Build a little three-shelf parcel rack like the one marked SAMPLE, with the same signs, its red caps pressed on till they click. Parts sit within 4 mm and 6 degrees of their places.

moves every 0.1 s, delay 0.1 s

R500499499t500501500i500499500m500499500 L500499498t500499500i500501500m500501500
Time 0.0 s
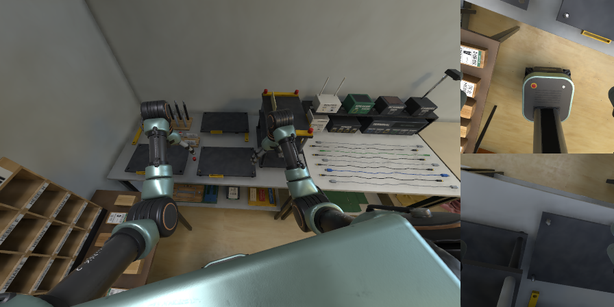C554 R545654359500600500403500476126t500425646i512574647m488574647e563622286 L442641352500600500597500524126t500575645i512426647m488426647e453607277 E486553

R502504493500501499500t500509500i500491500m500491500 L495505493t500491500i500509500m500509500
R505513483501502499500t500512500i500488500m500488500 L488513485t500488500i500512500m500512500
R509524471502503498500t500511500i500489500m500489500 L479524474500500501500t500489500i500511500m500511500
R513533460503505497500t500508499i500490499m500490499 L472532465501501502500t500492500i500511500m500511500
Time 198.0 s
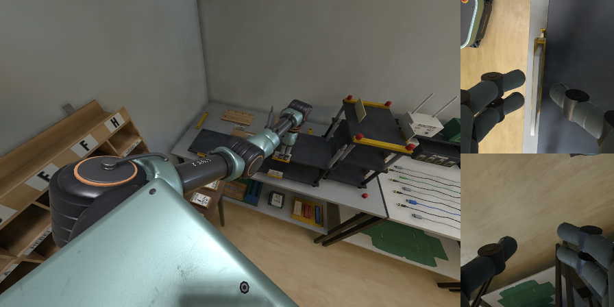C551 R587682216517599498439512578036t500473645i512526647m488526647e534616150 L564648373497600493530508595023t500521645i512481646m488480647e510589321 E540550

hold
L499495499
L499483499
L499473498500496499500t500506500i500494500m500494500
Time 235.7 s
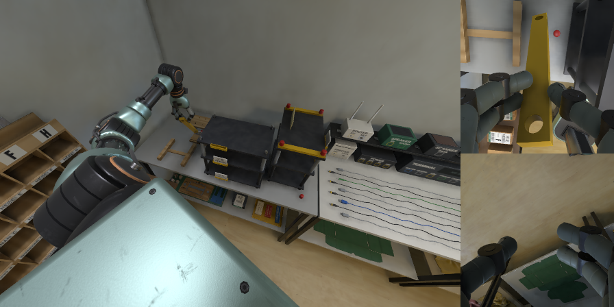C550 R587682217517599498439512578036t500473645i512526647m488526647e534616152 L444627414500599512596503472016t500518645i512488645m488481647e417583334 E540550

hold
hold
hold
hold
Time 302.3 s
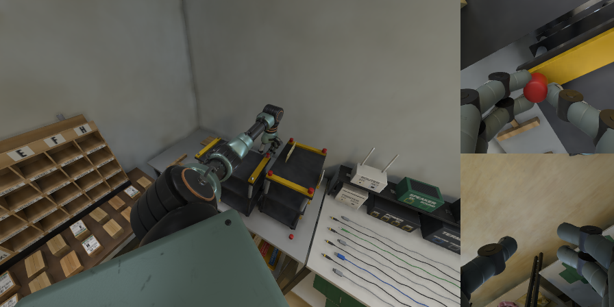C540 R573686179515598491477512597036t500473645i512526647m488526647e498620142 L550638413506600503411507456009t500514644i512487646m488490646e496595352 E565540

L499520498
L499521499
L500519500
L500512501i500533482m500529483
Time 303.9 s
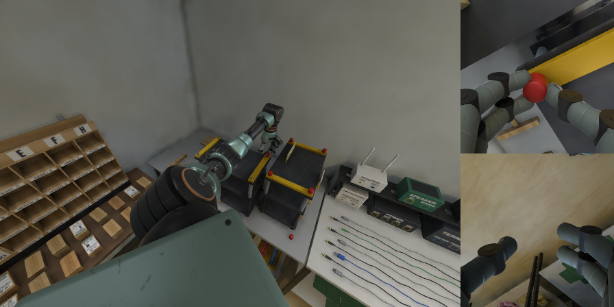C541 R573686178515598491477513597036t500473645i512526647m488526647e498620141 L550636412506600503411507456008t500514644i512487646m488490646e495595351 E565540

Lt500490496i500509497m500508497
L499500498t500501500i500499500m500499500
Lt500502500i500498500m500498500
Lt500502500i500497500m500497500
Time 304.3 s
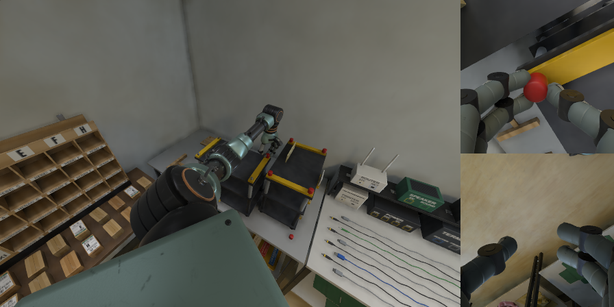C541 R573686179515598491477512597036t500473645i512526647m488526647e498620141 L550637412506600503411507456013t500516645i512485647m488489646e495595352 E565540

Lt500503500i500496500m500497500
Lt500513501i500487500m500483500
Li500486500m500481500
Lt500508501i500491500m500487500
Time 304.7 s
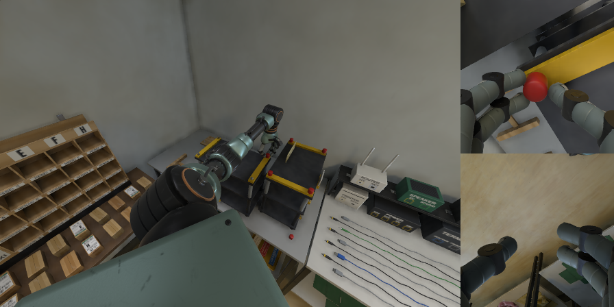C541 R573686179515598491478512597036t500473645i512526647m488526647e498620141 L550638412506600503411506456029t500524645i512477647m488480646e495595352 E565540

Li500497500m500496500
hold
Li500501500
L500496499
L500486498
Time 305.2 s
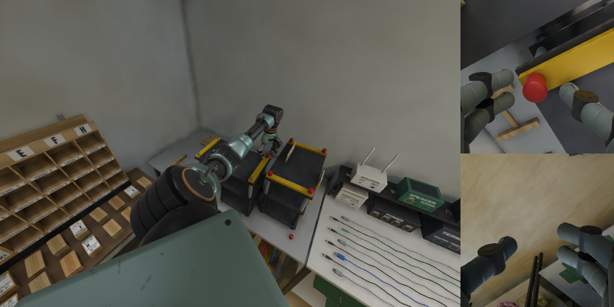C541 R573686179515598491478512597036t500473645i512526647m488526647e498620141 L550637412506600503411506456040t500529646i512471647m488472646e495595352 E565540

L501475496t500499499i500501499
L509470485501503498500t500499500i500501500m500501500
L519471471503506496500i500501500
L527479458504508494500
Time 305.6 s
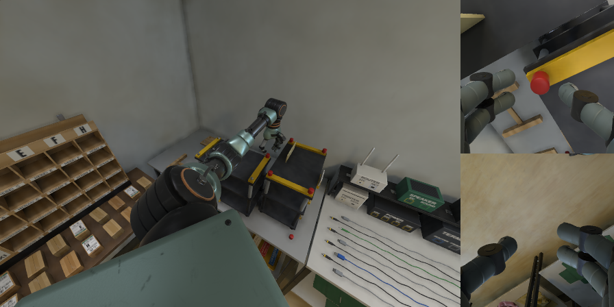C541 R573686179515598491478512597036t500473645i512526647m488526647e498620141 L554627407509600505409510460039t500528646i512472647m488472646e495595352 E565540

L532488450503509493500
L533495446503509492500
L532498445503509492500
L529501445502509492500
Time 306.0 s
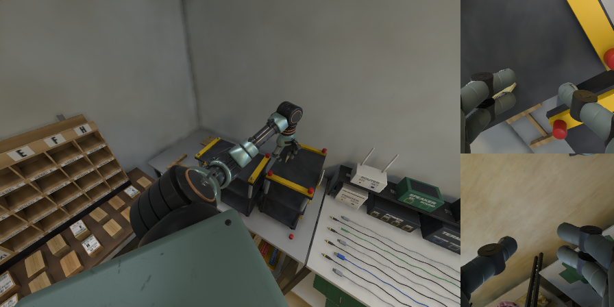C541 R573686179515598491478512597036t500473645i512526647m488526647e498620142 L568624386520598509406522473038t500528646i512473647m488472646e495604346 E565540

L528502443501509492500
L525503443501508492500
L524505441500507492500
L521511442500507494500
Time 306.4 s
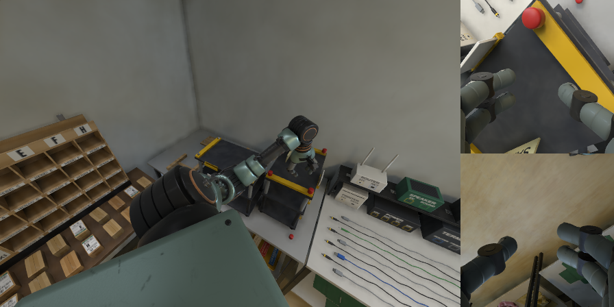C541 R573686179515598491478512597036t500473645i512526647m488526647e498620142 L580626362532594507407533484038t500528646i512473647m488472646e500615334 E565540

L519518444499507496500
L515530449499507499500
L511540457499506502500
L507549466500504504500
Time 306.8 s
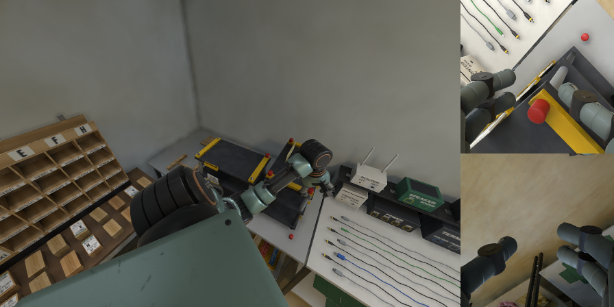C540 R573686179515599491478512597036t500473645i512526647m488526647e498620142 L587638341534594503406535493038t500528646i512473647m488473646e505626314 E565540

L503555474501503506500
L499559483502503507500
L496561489502503507500
L494561496503502507500
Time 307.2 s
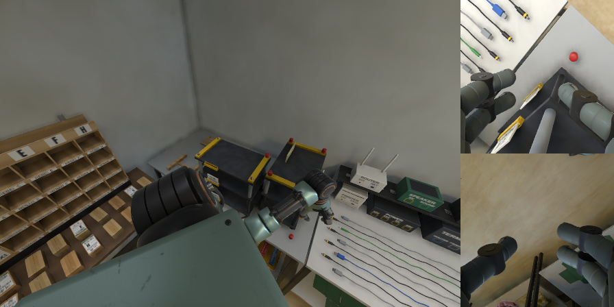C540 R573686179515599491478512597036t500473645i512526647m488526647e498620142 L588662333525597504403526498038t500528646i512473647m488473646e504631299 E565540

L493562501504502507500
L492561506504502507500
L491560510503502507500
L490557515503502507500
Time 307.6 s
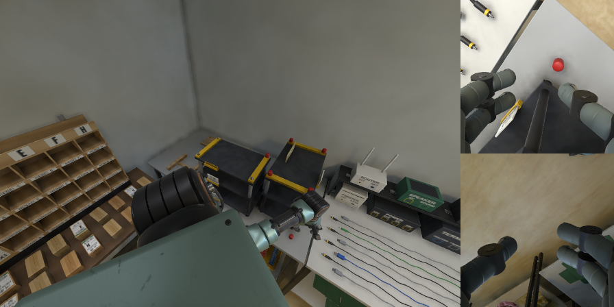C540 R573686179515599491478512597036t500473645i512526647m488526647e498620142 L584688335515599508401515501038t500528646i512473647m488473646e504631296 E565540

L490551518503502507500
L491538516502502505500
L493525512501501503500
L496512506
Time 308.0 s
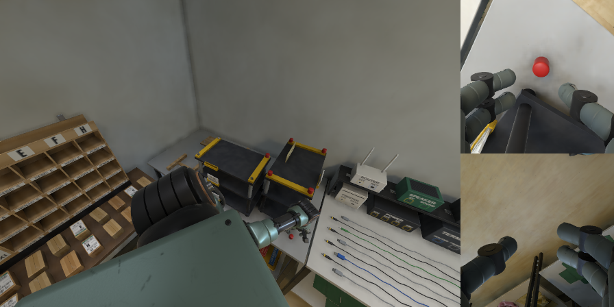C541 R573686179515599491477512597036t500473645i512526647m488526647e498620142 L581706341507599510400507504038t500528646i512473647m488473646e507629301 E565540

hold
L498499499501500500500
hold
L499499499
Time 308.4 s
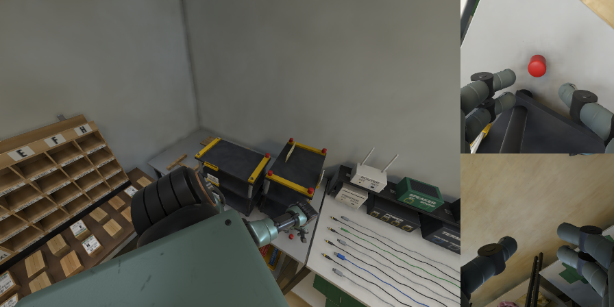C540 R573686179515599491477512597036t500473645i512526647m488526647e498620142 L581707342507599511400506504038t500528646i512473647m488473646e508629301 E565540

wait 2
L500499500
L500500500
hold
L499499500
